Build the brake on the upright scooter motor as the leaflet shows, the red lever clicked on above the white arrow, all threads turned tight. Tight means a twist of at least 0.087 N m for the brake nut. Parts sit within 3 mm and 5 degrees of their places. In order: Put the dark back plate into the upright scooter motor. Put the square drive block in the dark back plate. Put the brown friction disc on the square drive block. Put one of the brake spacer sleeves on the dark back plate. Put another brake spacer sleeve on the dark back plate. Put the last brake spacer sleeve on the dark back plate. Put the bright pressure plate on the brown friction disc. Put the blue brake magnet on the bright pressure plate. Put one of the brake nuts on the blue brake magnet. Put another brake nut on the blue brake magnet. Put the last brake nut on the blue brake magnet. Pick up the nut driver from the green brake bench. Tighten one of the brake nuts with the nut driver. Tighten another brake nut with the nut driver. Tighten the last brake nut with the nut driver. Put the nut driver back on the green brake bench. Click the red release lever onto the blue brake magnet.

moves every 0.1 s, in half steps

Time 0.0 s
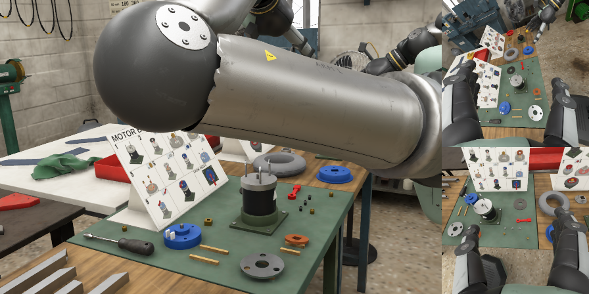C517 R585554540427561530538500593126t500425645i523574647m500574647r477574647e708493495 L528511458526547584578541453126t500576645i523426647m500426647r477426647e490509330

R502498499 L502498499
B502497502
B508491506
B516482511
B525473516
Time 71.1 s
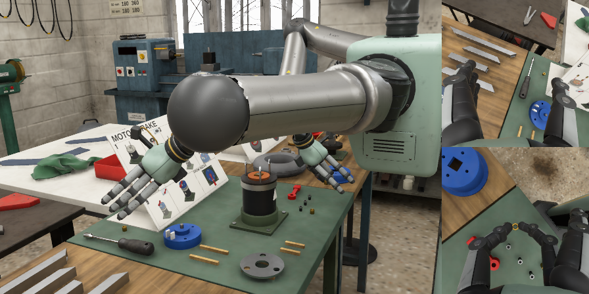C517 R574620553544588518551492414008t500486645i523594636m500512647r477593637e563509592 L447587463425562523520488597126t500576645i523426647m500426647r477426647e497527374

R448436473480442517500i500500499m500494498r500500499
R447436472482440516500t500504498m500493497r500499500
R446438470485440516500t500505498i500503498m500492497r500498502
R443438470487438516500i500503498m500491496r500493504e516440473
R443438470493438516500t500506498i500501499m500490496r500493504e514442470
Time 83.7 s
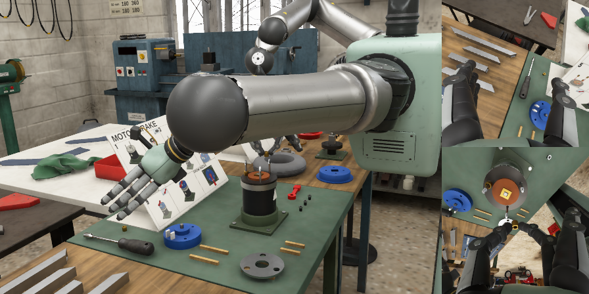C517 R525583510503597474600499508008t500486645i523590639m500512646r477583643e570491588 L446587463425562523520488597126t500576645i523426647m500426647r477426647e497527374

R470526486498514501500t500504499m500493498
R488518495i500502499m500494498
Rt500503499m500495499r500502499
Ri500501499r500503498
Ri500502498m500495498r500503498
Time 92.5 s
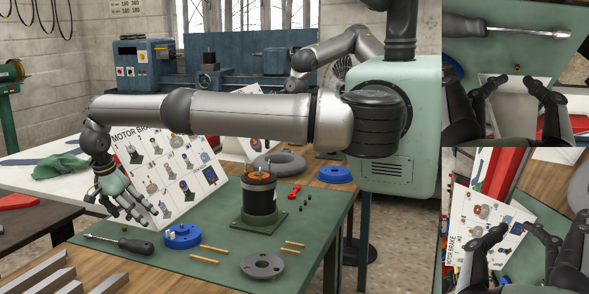C517 R517587594432562540572566519025t500478645i523601631m500520647r477600632e616519614 L427624510512597523412500547025t500523645i523399630m500480647r477399630e482543456

L507498486499486496500
L509494474501472492500e489496457
L510492463503458485500e483490431
L508490457503446479500e486488431
L508490454502440475500e489494438
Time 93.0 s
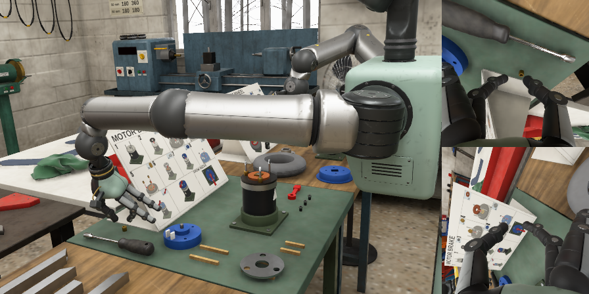C517 R517587594432562540572566519025t500478645i523601631m500520647r477600632e616520614 L428623505514595527403508524025t500523645i523399630m500480647r477399630e479541441

L505486456502440475500e495490444
L501488457501442473500e496488456
L498486457499440472500e499498464
L493484458498440470500e499502477
L489484457497440469500e500500487
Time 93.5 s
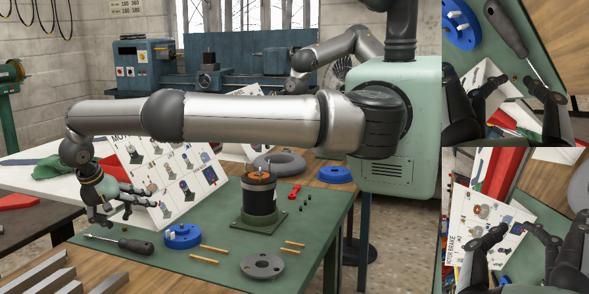C517 R517587594432562540572566519025t500478645i523601631m500520647r477600632e616519614 L428619493520590538413534464025t500523645i523399630m500480647r477399630e478539427

L483484462497444469500e498496504
L480484470497444469500e501500520
L474484482496446467500e500502550
L471488493496446464500e504512573
L475490514494446465500
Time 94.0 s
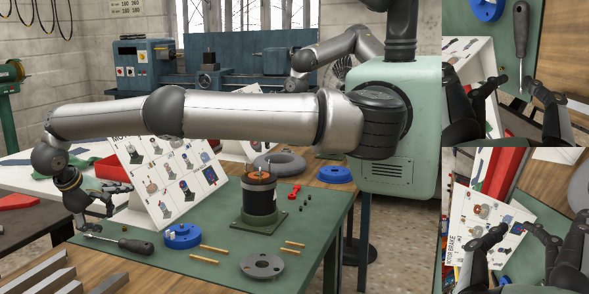C517 R516587594432562540572566519025t500478645i523601631m500520647r477600632e616519614 L421615486526585547458553427025t500523645i523399631m500480647r477399630e478539434

L484498527493446464500
R502498499 L494506536495448463500
L504512539493448461500e507540536
L511514538492448460500e506530519
L516514534492448460500e501522507
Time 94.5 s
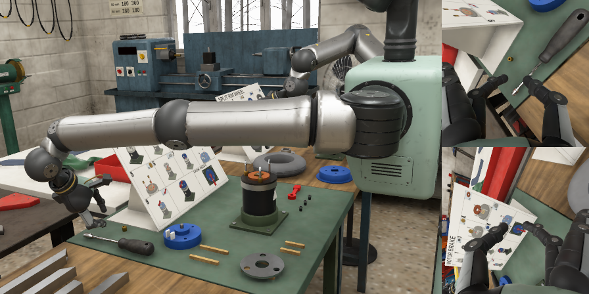C517 R516587594432562540572566519025t500478645i523601631m500520647r477600632e616519614 L419617496530578555517552416025t500523645i523399631m500479647r477399630e480548447

L519516534492450457500e502526509
L519516531492452457500e505526506
L520514533492452457500e506528513
L522516532491452455500e503526510
L523516530489456457500e504522507
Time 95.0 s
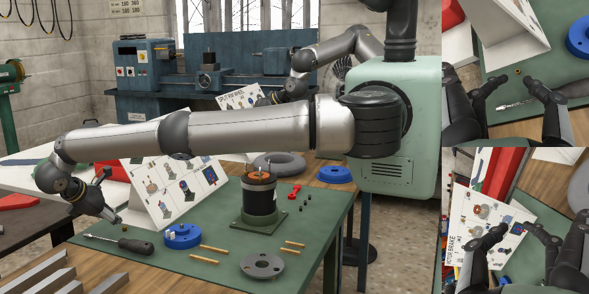C517 R516587594432562540572566519025t500478645i523601631m500520647r477600632e616519614 L423622506534570563570526433025t500523645i523399631m500479647r477399630e481554449

L522514526489460457500
L520510520491470465500
L514506514495480475500e504514505
L510502505498488488500e499504496
hold
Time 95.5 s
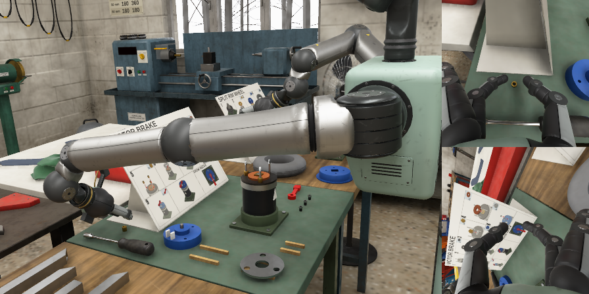C517 R516587594432562540572566519025t500478645i523601631m500520647r477600632e616519614 L427624511537564567588500452025t500523645i523399631m500479647r477399630e481558451

hold
hold
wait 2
L503496500
hold
hold
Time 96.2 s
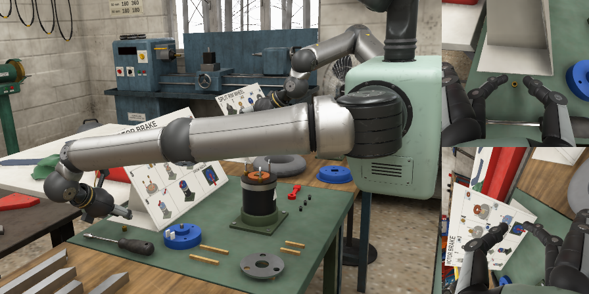C517 R516587594432562540572566519025t500478645i523601631m500520647r477600632e616519614 L426624511536564568588500453025t500523645i523399631m500479647r477399630e481558451

L504498499
hold
hold
L506516498
L506532498
L503538497e502526496
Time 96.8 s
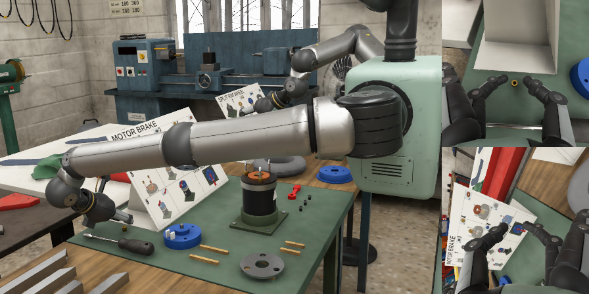C517 R516587594432562540572566519025t500478645i523601631m500520647r477600632e616519614 L427629512536564567588500453025t500523645i523399631m500479647r477399630e482560451

L503530497e499518490
L505516496e499510493
Le502506499
hold
hold
Lt500498500m500502500
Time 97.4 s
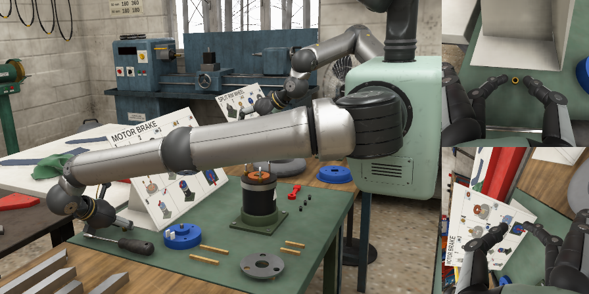C517 R516587594432562540572566519025t500478645i523601631m500520647r477600632e616519614 L427632511536564568588500453025t500523645i523399631m500480647r477399630e481562449

Lt500495500m500505500
Lt500495500m500505500
Lt500495500m500505500
L504498499t500495500m500506500
Lt500495500m500506500
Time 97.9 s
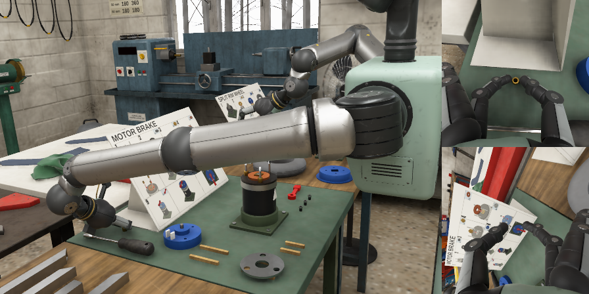C517 R516587594432562540572566519025t500478645i523601631m500520647r477600632e616519614 L426632512536564568588500453011t500516645i523399631m500487647r477399630e481562449

Lt500495500m500506500
Lt500497500m500501500
Lt500497498i500499499m500506497r500499499
Lt500495497i500503502m500510495r500503502
L505494496i500506505r500506505
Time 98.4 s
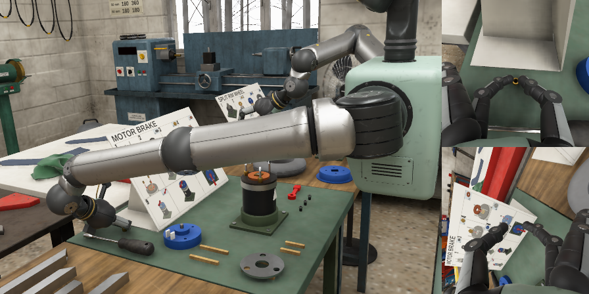C517 R516587594432562540572566519025t500478645i523601631m500520647r477600632e616519614 L426632512536564568588500453006t500513644i523402633m500490646r477402633e481562449

L505478496t500494498i500506505r500506505
L508462491500502500500t500496499i500503502m500504499r500504503
L521460466500504500500t500499500r500501500
L536466438498508501500t500499500m500502500
L550464423498510501500t500500501i500490492m500499502r500490491e485468400
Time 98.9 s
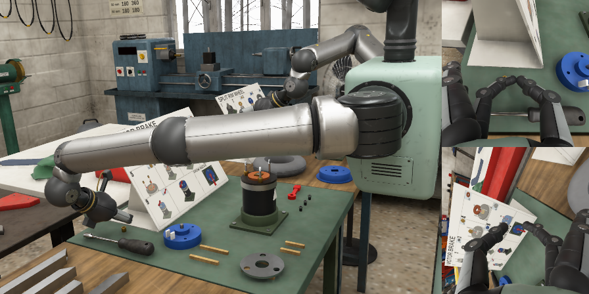C517 R516587594432562539572566519025t500478645i523601631m500520647r477600632e616520614 L431624503538565566586501449000t500511644i523407637m500495645r477407637e479555441

L562458421497512500500t500498501m500501502r500490492e492470367
L572448431497514500500e503468358
L580442445500514500500t500496500e514468375
L565454468500510500500t500496500e515474419
L531480490t500497499m500506498r500501501
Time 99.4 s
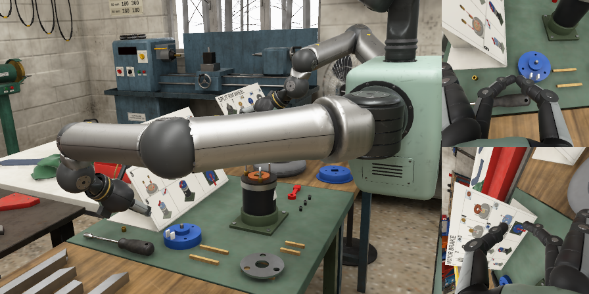C517 R517586594432562540572566520025t500478645i523601631m500520647r477600632e616519614 L448612489543566561581501441000t500509645i523398630m500494647r477398629e481547406

Li500503502m500507497r500505504
Lt500497498i500504503r500506505
L503498500i500504504r500506505
Li500506505r500505504
L503498500t500497499i500506504r500505504
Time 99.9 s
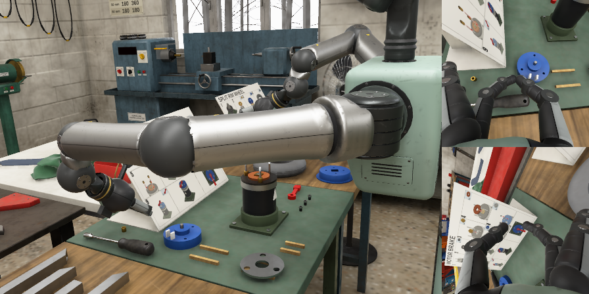C517 R516587594432562540572566519025t500478645i523601631m500520647r477600632e616519614 L448612489544566561581500441000t500509645i523403634m500495647r477405635e481547405

L489504515500498500500t500500499i500502502m500501498r500501501
L471512530500494500500t500508500i500495496m500491500r500495496
L452518549502490499500t500513500i500492493m500484500r500491493
L440526562502488499500i500495496
L436532567502488499500i500494494
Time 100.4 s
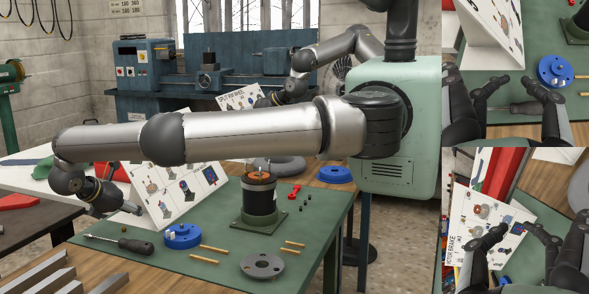C517 R516587594433562540572566519025t500478645i523601631m500520647r477600632e616519614 L436617501541565564585500447021t500520645i523402633m500481646r477398630e478548423

L441534563500488500500i500496496e506526634
L455530549501490502500i500496496r500499499e513536602
L472526529501492502500i500498498
L486516512
hold
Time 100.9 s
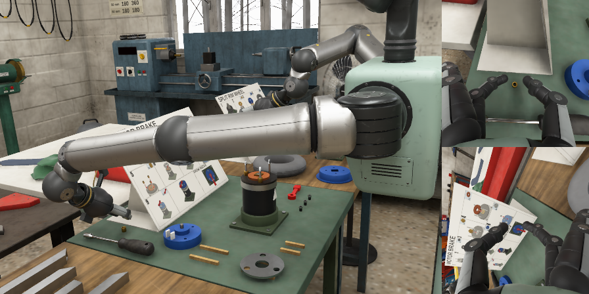C517 R516587594432562540572566519025t500478645i523601631m500520647r477600632e616520614 L426624511537564567588500452025t500522645i523402633m500479647r477397629e480556446

L503500497i500498498
hold
L503502497i500495496
L506514498
L507532496i500494494
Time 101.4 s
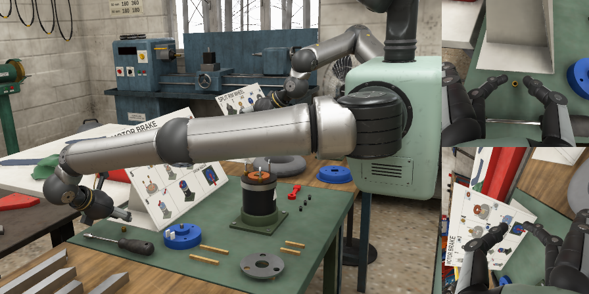C517 R516587594432562540572566519025t500478645i523601631m500520647r477600632e616520614 L426627511536565567588500453025t500522645i523400631m500479647r477397629e480557446

L506536498i500497497
L503532497i500497497
L503518497
L504504499
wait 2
Lt500499500i500498498m500501500
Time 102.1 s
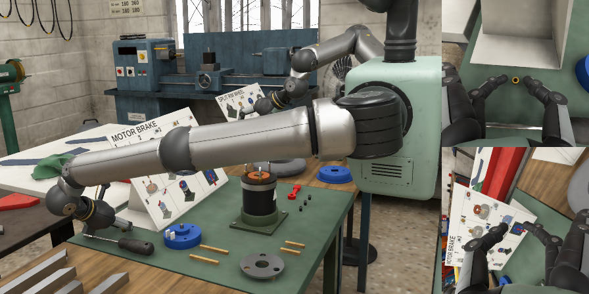C517 R516587594432562540572566519025t500478645i523601631m500520647r477600632e616520614 L426633510536564567588500453025t500522645i523400631m500479647r477397629e481561447

Lt500495500m500505500
hold
Lt500495500m500505500
Lt500495500m500505500
Lt500495500m500505500
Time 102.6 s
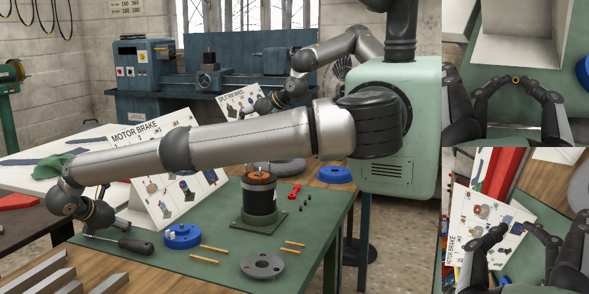C517 R516587594432562540572566519025t500478645i523601631m500520647r477600632e616520614 L426633510536564567588500453014t500517645i523400632m500485647r477397629e481561447

Lt500495500m500505500
Lt500495500m500505500
Lt500498499m500504498r500501501
Lt500496498i500500499m500509496r500504503
L506496498i500503503r500506505
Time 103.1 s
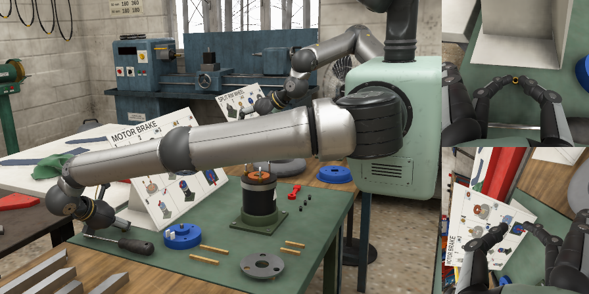C517 R516587594432562540572566519025t500478645i523601631m500520647r477600632e616520614 L426633510536564567588500453008t500514645i523402633m500489646r477400631e481561447

L506480498t500494497i500505504m500510496r500506505
L508464494t500494498i500505503m500508497r500506505
L522458473500504500500t500498500m500501500r500506505
L544460450500506500500t500498500i500503502m500501500r500506504
L561458435498510501500t500501501i500489492m500498502r500492493
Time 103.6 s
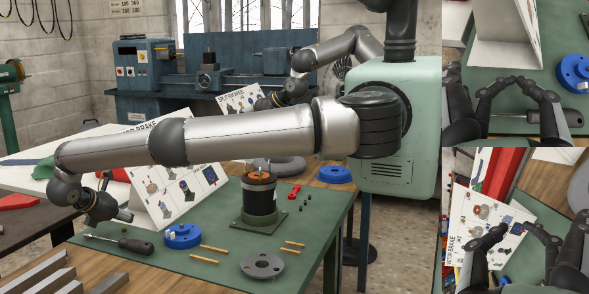C517 R516587594432562539572566519025t500478645i523601631m500520647r477600632e616520614 L432624504538565566587500451000t500510644i523408637m500494645r477408638e478554437

L569452430498514501500t500498501m500501502e496474372
L578444434498514501500t500497501e508472367
L581442441497514500500m500503501e516470389
L583442456499514498500t500499499m500502499e516470410
L554466477t500495498i500500499m500508497r500502502
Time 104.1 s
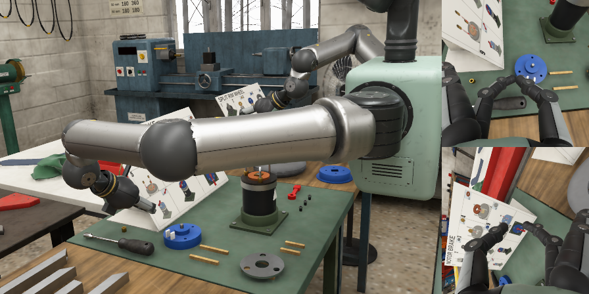C517 R516587594432562540572566519025t500478645i523601631m500520647r477600632e616520614 L452610489544566560581501441000t500509645i523399631m500494647r477398629e481547403

L522484495t500496498i500502502m500507497r500506505
Li500503502
Li500502501r500506505
Li500501501r500506504
Li500505503
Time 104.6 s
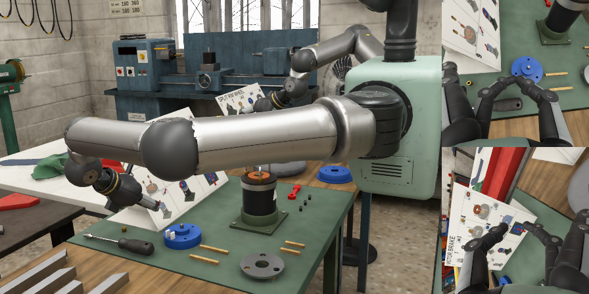C517 R516587594432562540572566519025t500478645i523601631m500520647r477600632e616519614 L452609489545566560580500440000t500509645i523403634m500495647r477407637e482546401

L503496497501502504500t500497499m500505498r500502501
L505494493505512512500t500502499i500501500m500498499r500497498
L504492489509522523500t500510500i500492494m500489500r500492494
L498494488513532534500t500514500m500484500r500491493
L491496489517540541500t500511500i500493495m500487500r500493494
